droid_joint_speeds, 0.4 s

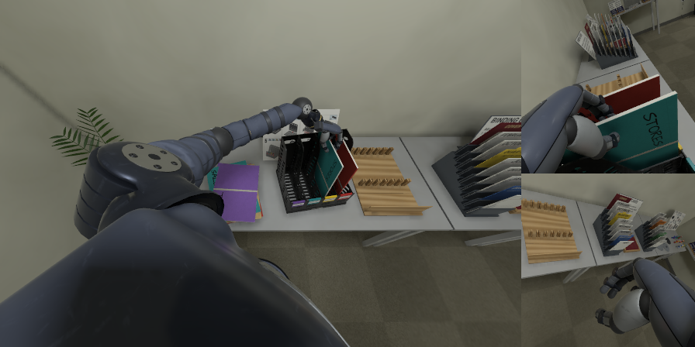R joints 79 75 -62 110 74 -82 35, 513 -382 1310, -9 0 -100, 99 -5 -9, 22, tips 15 28 124, 23 65 125, 6 65 125, -10 40 66, -22 39 60. L joints 43 32 -40 73 78 -54 -18, 640 157 1080, -4 -34 -94, -81 56 -17, 14, tips 15 -32 124, 24 -61 125, 6 -61 125, -10 -41 64, -22 -39 58. Torso joints 927. Base. Head 43 57. Camera 101 47 1624, 39 37 -84, 68 -73 0

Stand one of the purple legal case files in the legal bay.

[0.00, 0.00, 0.00, 0.00, 0.00, 0.00, 0.00, 0.77, 0.000, 0.000, 0.000, 0.000, 0.000, 0.000, 0.000, 0.000, 0.000, 0.000, 0.000, 0.000, 0.000, 0.000, 0.000, 0.09, 0.14, 0.05, 0.26, 0.01, -0.18, 0.21, 0.55, 0.000, 0.039, 0.000, 0.000, -0.040, 0.001, 0.000, -0.040, 0.000, 0.000, 0.000, 0.004, 0.002, 0.000, 0.004, 0.000, 0.000, 0.000, 0.000, 0.00, 0.00]
